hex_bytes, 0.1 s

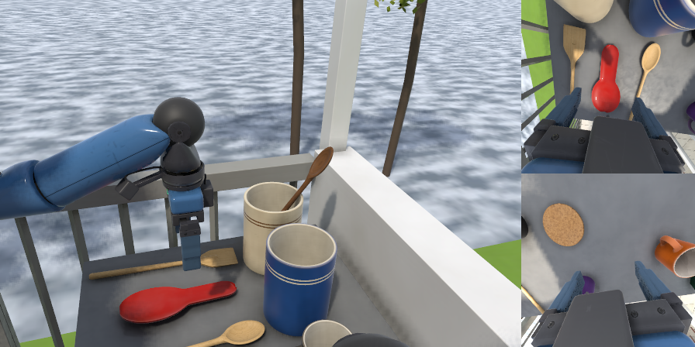R 71 445 138, 0 100 0, 29 0 -96, 94. L -114 444 558, 0 100 0, 29 0 -96, 94. Base. Camera 585, 1 48 88, 100 -3 0

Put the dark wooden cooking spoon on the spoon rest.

80080080080080080000080080080080080080000080E7FF7F4
